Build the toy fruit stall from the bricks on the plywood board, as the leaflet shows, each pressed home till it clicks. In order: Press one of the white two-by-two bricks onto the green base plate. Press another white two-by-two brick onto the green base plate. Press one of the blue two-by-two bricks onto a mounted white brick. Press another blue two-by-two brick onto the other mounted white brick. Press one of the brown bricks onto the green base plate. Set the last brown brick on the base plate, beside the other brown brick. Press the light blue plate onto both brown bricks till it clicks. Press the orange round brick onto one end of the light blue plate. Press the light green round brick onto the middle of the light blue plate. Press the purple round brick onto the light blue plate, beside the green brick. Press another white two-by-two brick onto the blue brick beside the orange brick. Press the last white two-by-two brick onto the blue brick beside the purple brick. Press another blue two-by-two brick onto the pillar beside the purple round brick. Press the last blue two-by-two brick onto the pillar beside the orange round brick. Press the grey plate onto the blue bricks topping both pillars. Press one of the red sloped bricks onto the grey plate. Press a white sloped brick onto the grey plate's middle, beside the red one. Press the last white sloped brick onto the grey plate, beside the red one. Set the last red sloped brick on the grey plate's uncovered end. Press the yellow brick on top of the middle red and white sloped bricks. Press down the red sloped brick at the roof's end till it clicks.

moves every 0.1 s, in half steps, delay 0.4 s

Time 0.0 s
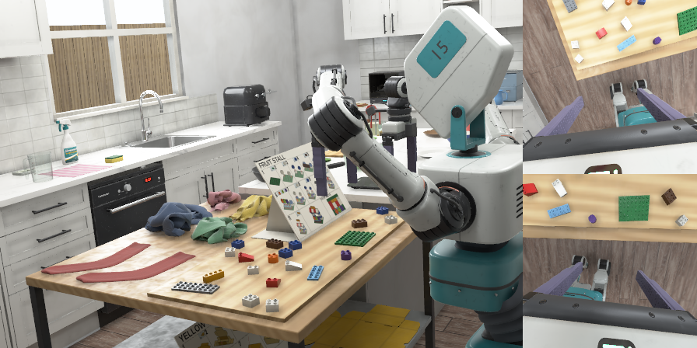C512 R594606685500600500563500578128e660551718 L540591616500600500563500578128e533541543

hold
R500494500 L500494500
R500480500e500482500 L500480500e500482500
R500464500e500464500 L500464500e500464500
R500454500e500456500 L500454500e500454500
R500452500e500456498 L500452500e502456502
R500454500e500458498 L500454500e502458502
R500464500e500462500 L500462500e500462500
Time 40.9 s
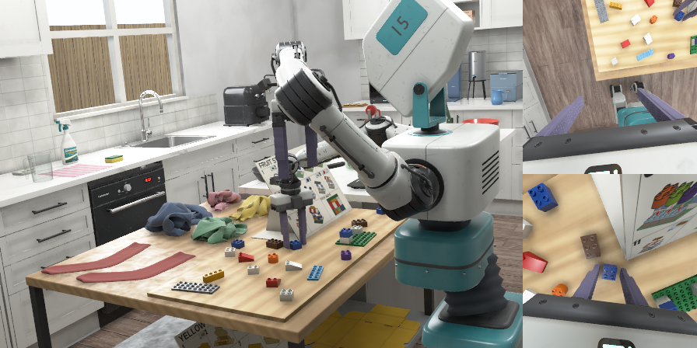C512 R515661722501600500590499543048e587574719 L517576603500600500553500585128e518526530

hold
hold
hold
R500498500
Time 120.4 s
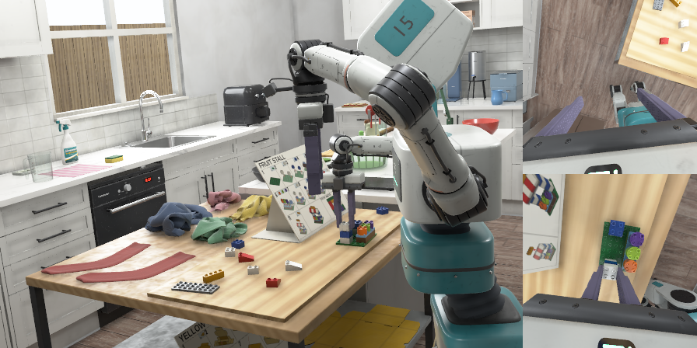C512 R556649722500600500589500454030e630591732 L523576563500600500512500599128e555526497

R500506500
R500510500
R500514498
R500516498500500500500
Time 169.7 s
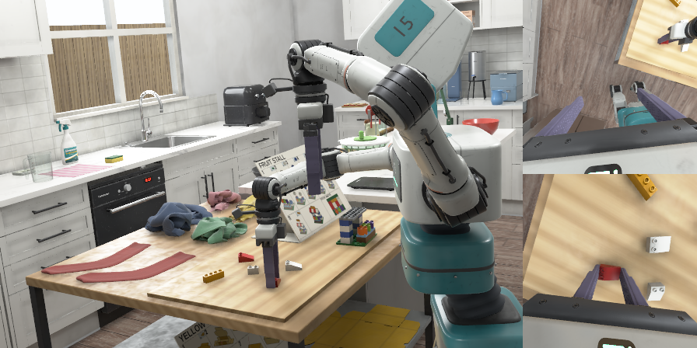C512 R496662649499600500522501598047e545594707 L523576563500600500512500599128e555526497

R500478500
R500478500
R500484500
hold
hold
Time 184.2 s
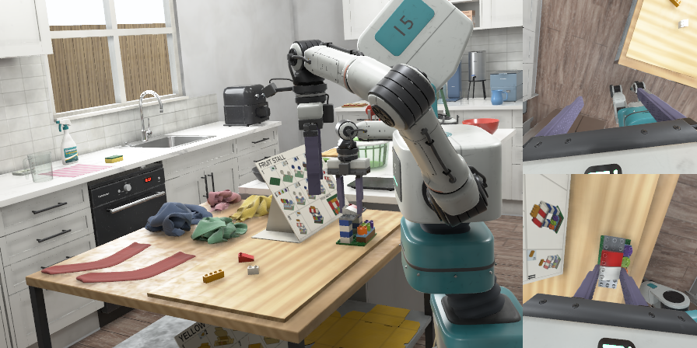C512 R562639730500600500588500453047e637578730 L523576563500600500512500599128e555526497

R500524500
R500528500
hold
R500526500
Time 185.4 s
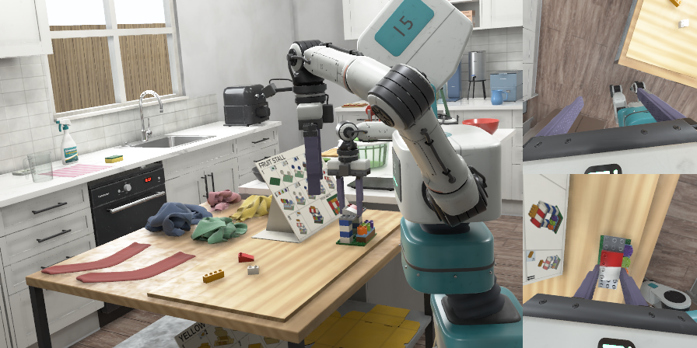C512 R562640730500600500588500452047e637578730 L523576563500600500512500599128e555526497

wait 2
R500496500
R500476500
R498456498
R487460491500504500500
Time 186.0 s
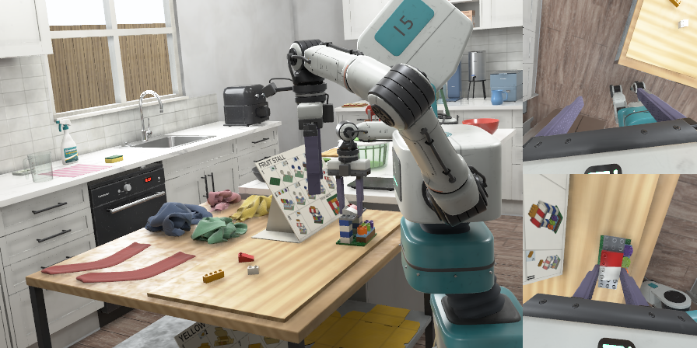C512 R562640730500600500588500452054e637578730 L523576563500600500512500599128e555526497

R472474481500512500503
R448486464500520500500
R426494450500528500504
R415500443500532500500
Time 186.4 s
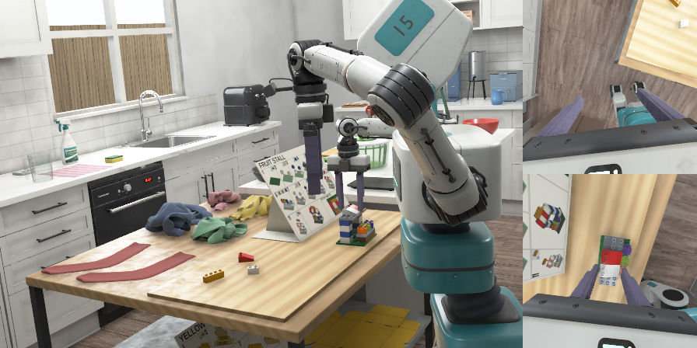C512 R562634730500600500588500452054e635578731 L523576563500600500512500599128e555526497

R413502441500534500500
R413508441500534500500
R413514441500534500504
R413522443500534502500
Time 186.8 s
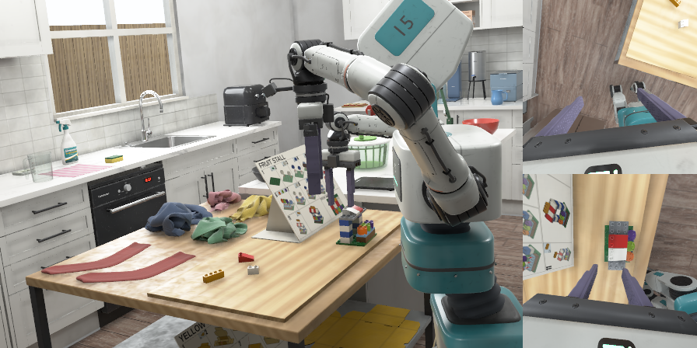C512 R549631721500600500578500438058e618579736 L523576563500600500512500599128e555526497

R415526443500534502500
R415530443500534502500e405506481
R417536445500534502500e410506474
R417536445500534502500
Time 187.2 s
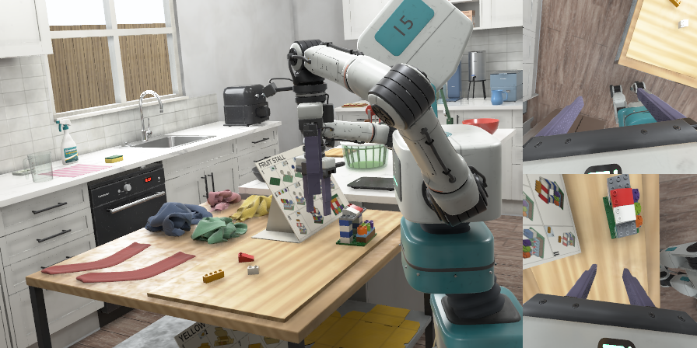C512 R530633708501600500560499420062e594582736 L523576563500600500512500599128e555526497

R417538445500534502503
R417538445500534502500
R417538447500534502500
R417536447500534504500
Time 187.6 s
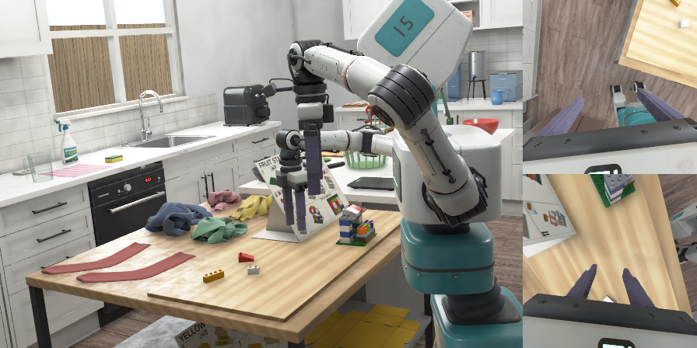C512 R512640696501600500537500407062e574585730 L523576563500600500512500599128e555527498

R422534451500530504500
R439530463500524502500
R461526478500516502500
R483516492
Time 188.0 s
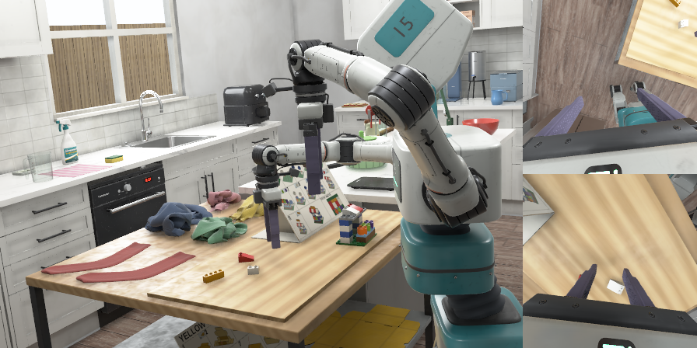C512 R494648684501600500512500401065e556588719 L523576563500600500512500599128e555527498

R496504498
hold
hold
hold
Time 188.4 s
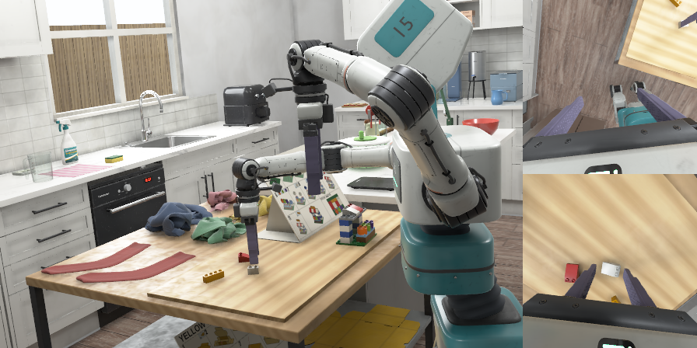C512 R482655676501600500496500400065e548591712 L523576563500600500512500599128e555527498

R500514500
R500528498
R500532500
R500528500
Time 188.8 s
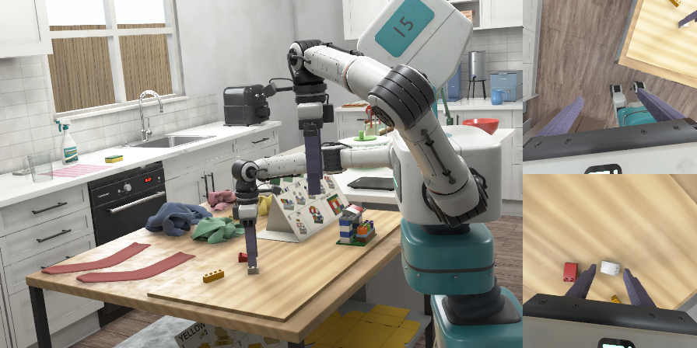C512 R482655676500600500497500400065e548591712 L523576563500600500512500599128e555527498

R500522500
R500512500
R500504500
hold
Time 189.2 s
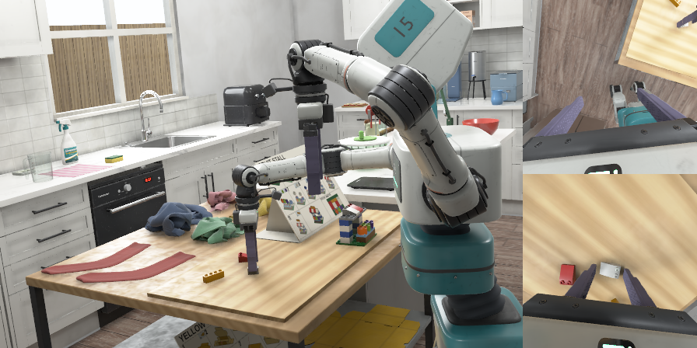C512 R482660676500600500497500400065e549593712 L523576563500600500512500599128e555527498

hold
R500500500500500500471
hold
hold
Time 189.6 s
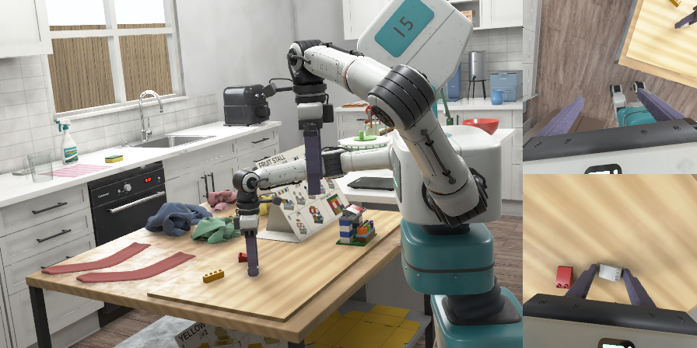C512 R482662676500600500497500400065e549594711 L523576563500600500512500599128e555527498

hold
hold
hold
R500494500
R500486500
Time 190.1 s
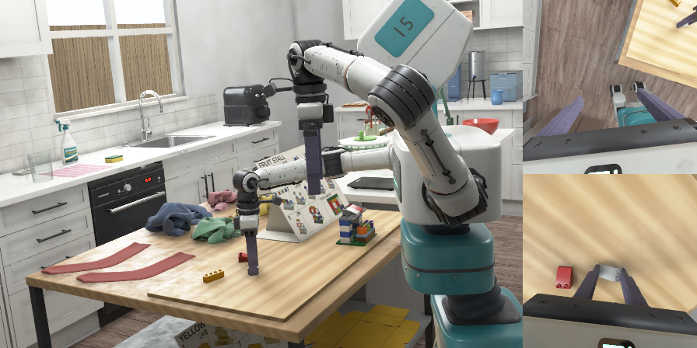C512 R482662676500600500497500400047e549594711 L523576563500600500512500599128e555527498

R500480500
R500476500
R500480500
hold
hold
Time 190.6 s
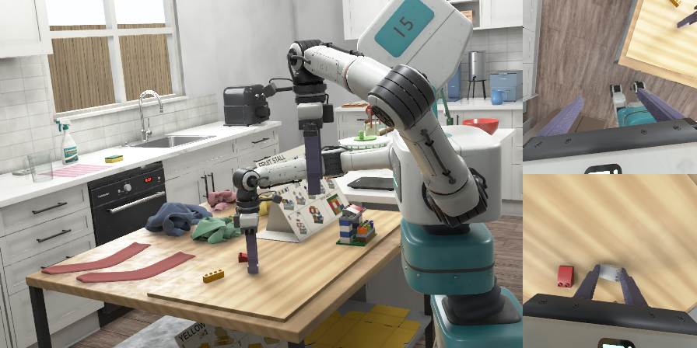C512 R482660676500600500497500400047e549593712 L523576563500600500512500599128e555527498

hold
R511490509500510500500
R527478521500522500500
R542470533500530500500
R553470540500534498500
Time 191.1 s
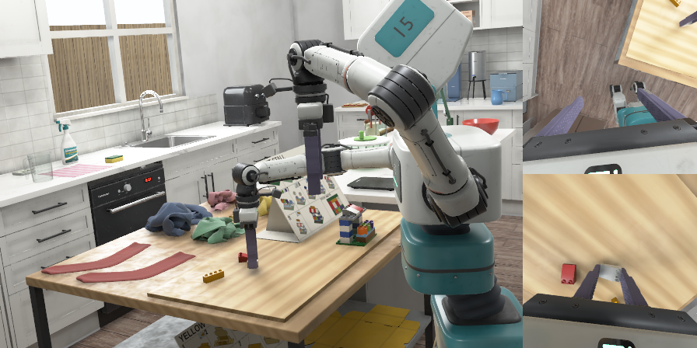C512 R482657676500600500497500400047e549592712 L523576563500600500512500599128e555527498

R555470542498538498500
R557470542500538498500
R557472542500538498500
R557470542500538500500
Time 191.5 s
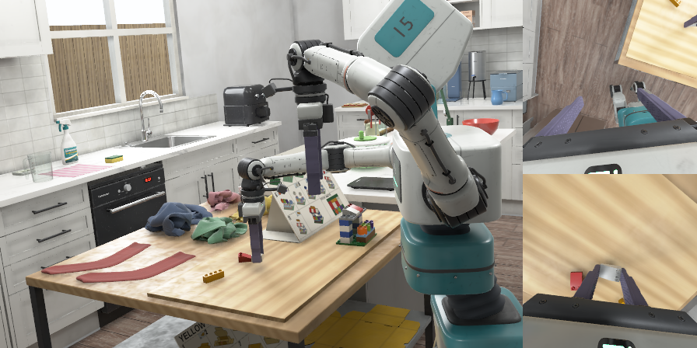C512 R489653681499600500479500402047e556590719 L523576563500600500512500599128e555527498

R557470544500538498500
R557470542500538498500
R555470542500538498500
R557470542500538498500
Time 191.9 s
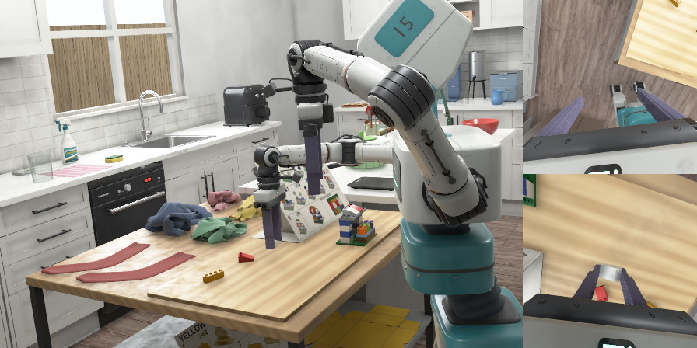C512 R501646691499600500452499412047e569587728 L523576563500600500512500599128e555527497

R557470542500538498500
R557472542500536498500
R555474544500536500500
R557476544500538500500
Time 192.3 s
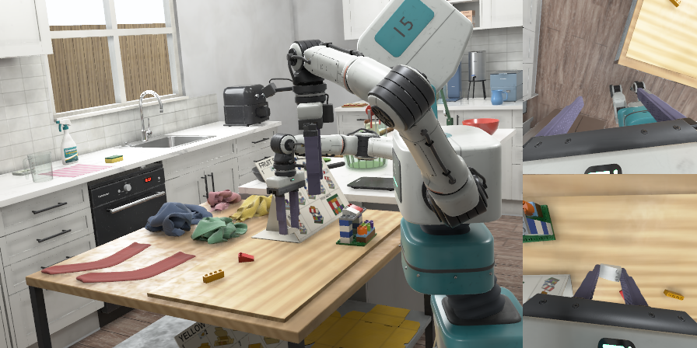C512 R514639700500600500429500430047e582585733 L523576563500600500512500599128e555527497

R559480544500538498500
R560482546500538498500
R560486548500538498500
R560492546500538498500
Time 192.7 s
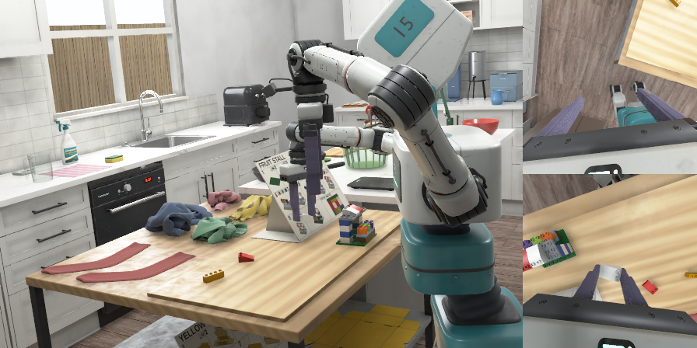C512 R526633709499600500412499453047e597582736 L523576563500600500512500599128e555527497

R560496546502538498500
R560498548502538500500
R560500548500538500500
R560502548500536500500
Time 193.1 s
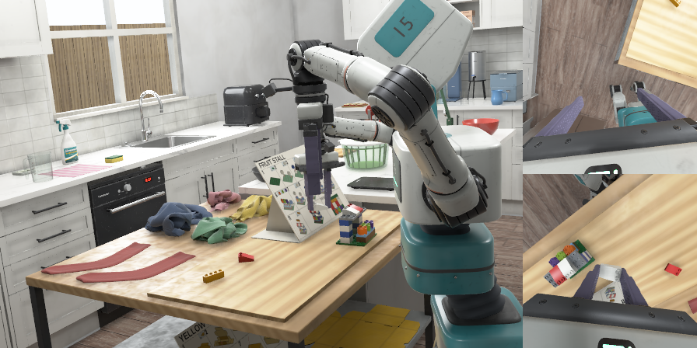C512 R539630719500600499402500480047e612580736 L523576563500600500512500599128e555527497

R560502550500536498500e560500483
R560504548500538498500
R558506548500538500500
R556510546502536500500
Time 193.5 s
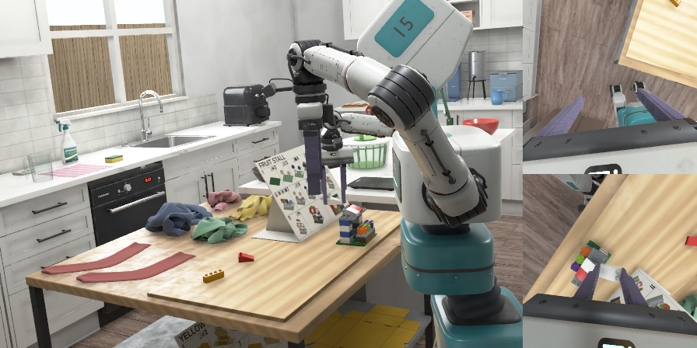C512 R552630730500600500400500509047e628578733 L523576563500600500512500599128e555527497

R542512533502528500500
R527514521500516498500
R511510511500508498500
hold
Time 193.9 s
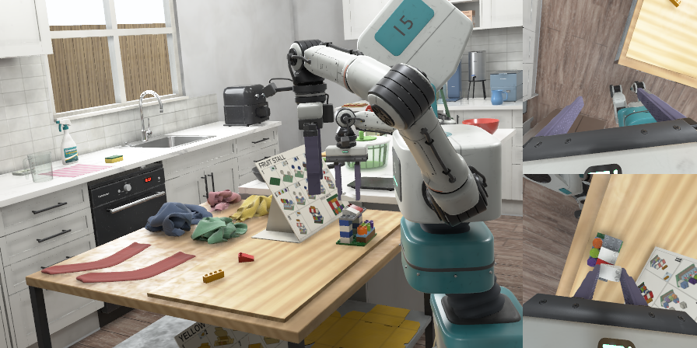C512 R565631740500600500407500537047e640578729 L523576563500600500512500599128e555526497

R500500500
hold
hold
R498512500
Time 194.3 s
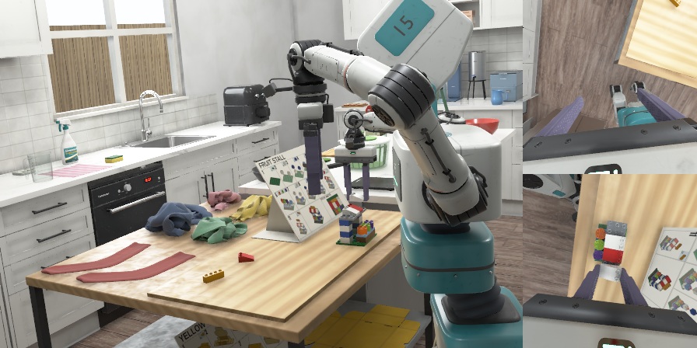C512 R570633744500600500412500547047e642577727 L523576563500600500512500599128e555526497

R498522498
R498526498500500502500
R500524500
R500516500
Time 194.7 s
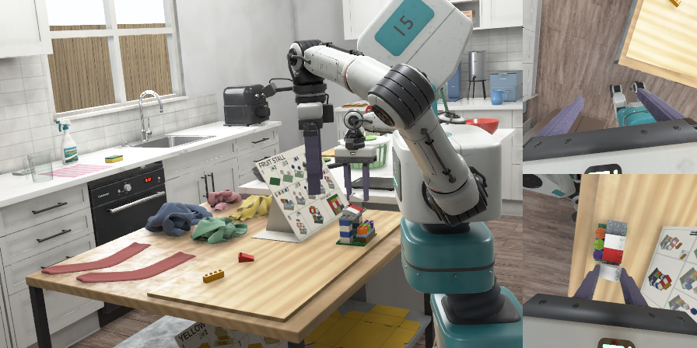C512 R570634744500600500412500547047e642577727 L523576563500600500512500599128e555526497

R500510500
hold
hold
hold
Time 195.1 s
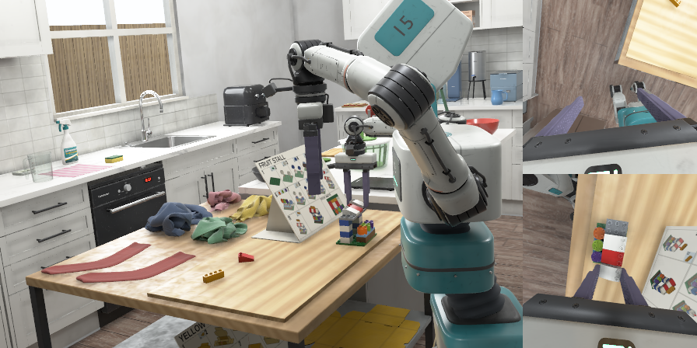C512 R570639744500600500412500547047e643577727 L523576563500600500512500599128e555526497

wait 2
R498504498
R495504494
hold
R498504496
R500508498
R500512498
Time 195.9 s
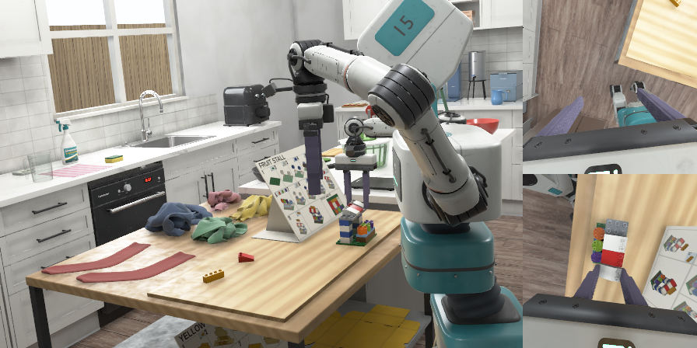C512 R569639744500600500412500547047e643577727 L523576563500600500512500599128e555526497

R500518500
R500522500
R500524500
R500528502
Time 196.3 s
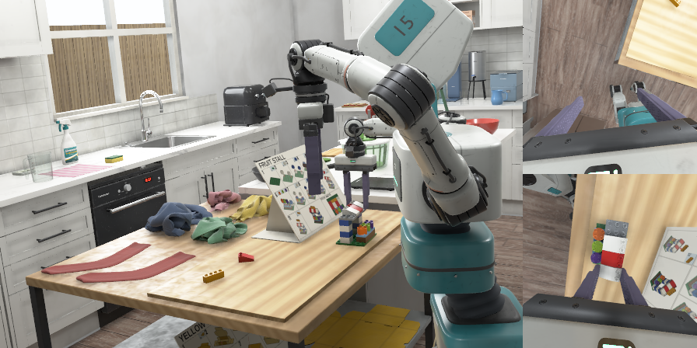C512 R569639744499600501412499547047e643577727 L524576563500600500512500599128e555526497

Re500508500
R500526502
R500514502
R500502502
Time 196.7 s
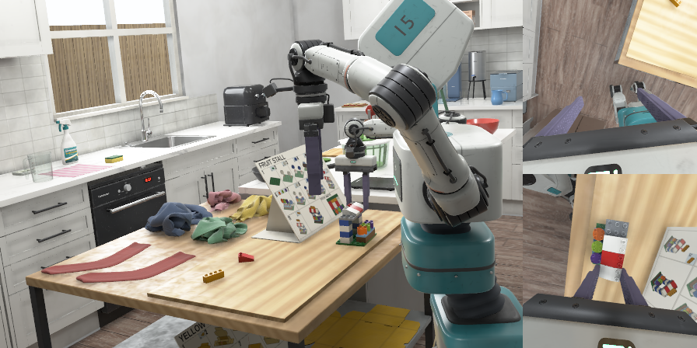C512 R569640744499600500412499547047e643576727 L524576562500600500512500599128e555526497

R500500502
hold
hold
hold
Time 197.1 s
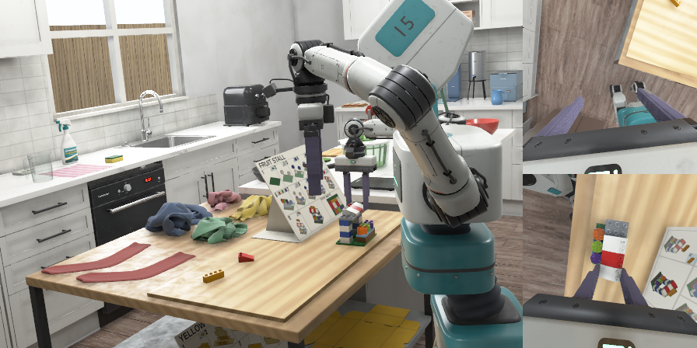C512 R569640744500600500412500547047e643578727 L523576563500600500512500599128e555527497

R500500500500498500510
R500500500500500500507
R500500500500500500500
hold
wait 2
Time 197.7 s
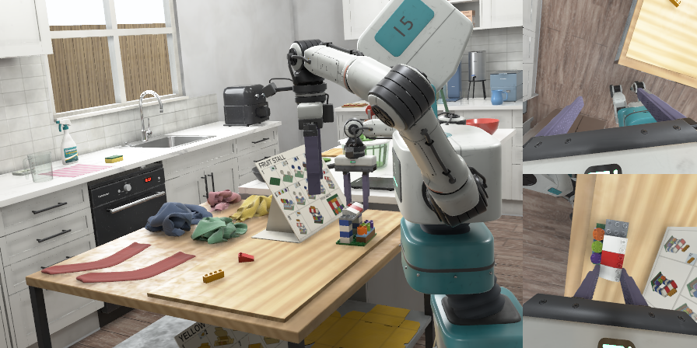C512 R569640744500600500411500546047e643577727 L523576563500600500512500599128e555526497

R500496500
R500474500
R498456498
R483458492500498500500
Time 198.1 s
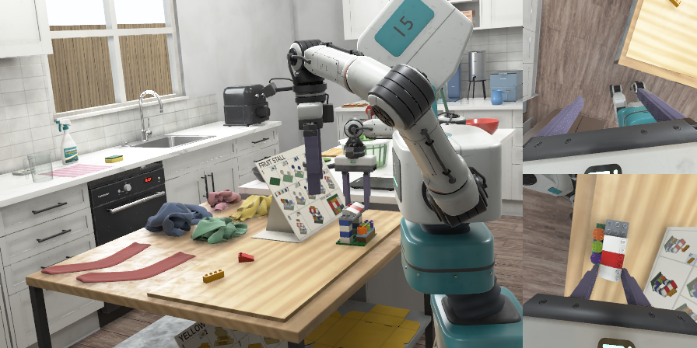C512 R569640744500600500411500547054e643577727 L523576563500600500512500599128e555526497

R464472484500494500503
R434486471500490498500
R411492460500486498504
R400498455500484500500
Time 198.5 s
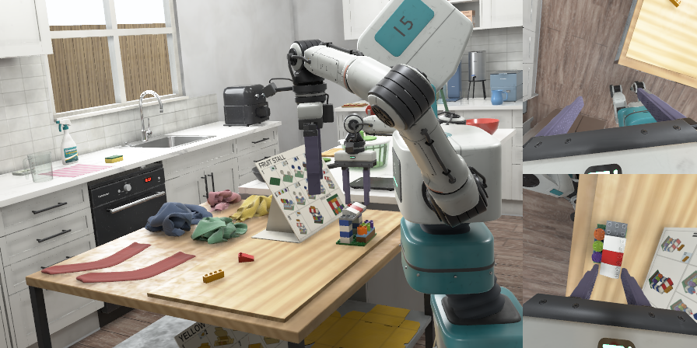C512 R569634743499600500411500546054e641577728 L523576563500600500512500599128e555526497

R398502455500484502500
R400506457500486502500
R400512457500486500504
R400520457500484500500
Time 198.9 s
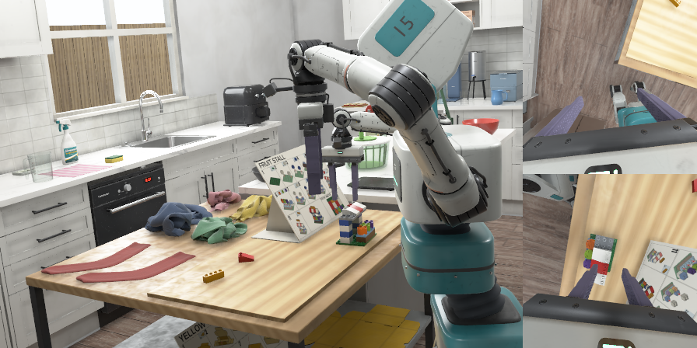C512 R553630736500600500408501539058e624578734 L523576563500600500512500599128e555526497

R402528455500484502500e403512495
R402532457500486502500e406510489
R402532457500486502500e403510481
R402534457500484502500
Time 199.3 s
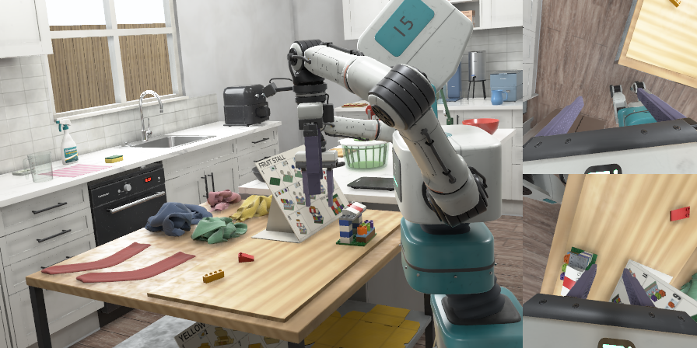C512 R531632727501600500404501528062e601582737 L523576563500600500512500599128e555526497

R405534459500484502500
R405536459500484502500
R405538459500484502500
R405542461502484502500
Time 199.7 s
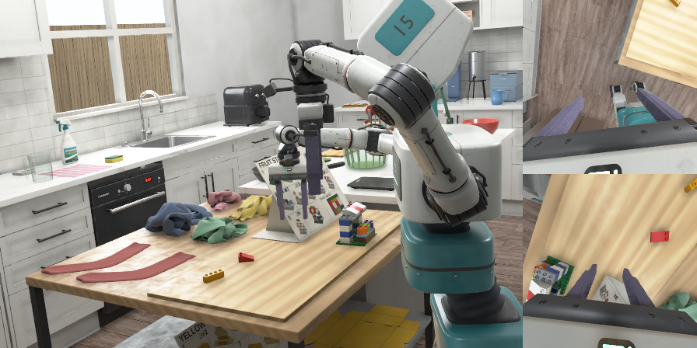C512 R510639717501600500401501517062e579585732 L523576563500600500512500599128e555526497

R411542462502486504500
R432538471500490504500
R456530483500492502500
R479518494
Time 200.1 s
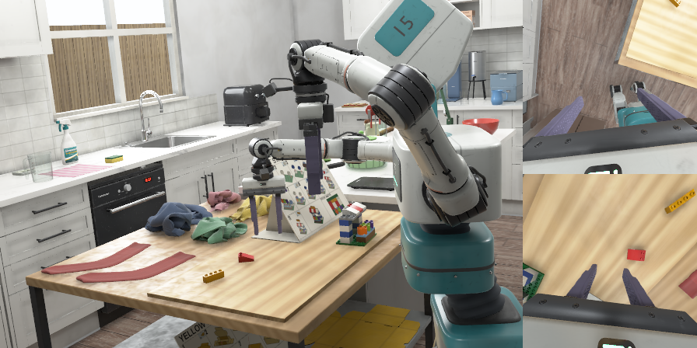C512 R490647708501600499400501505062e559588722 L523576563500600500512500599128e555526497

R492506499
hold
R500498502500500502500
hold
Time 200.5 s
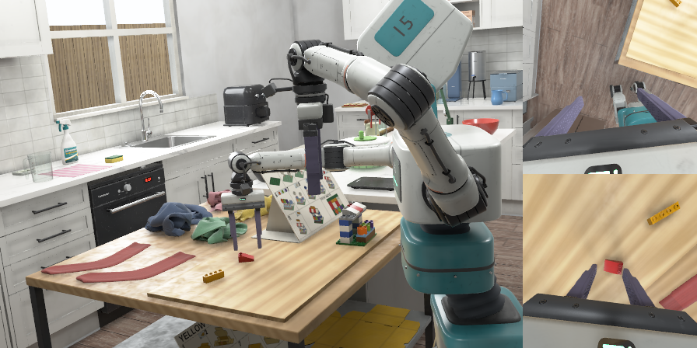C512 R477654702501600500400501497062e550590713 L523576563500600500512500599128e555526497

hold
hold
R498514498500498500500
R498528498
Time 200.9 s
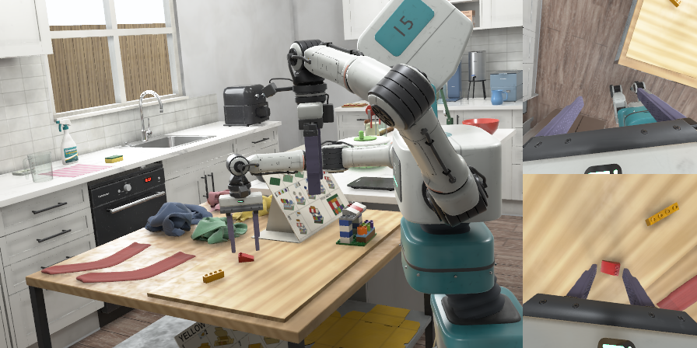C512 R476655702500600500400500497062e550590714 L523576563500600500512500599128e555526497

R498532500
R500528500
R500520500
R500512500
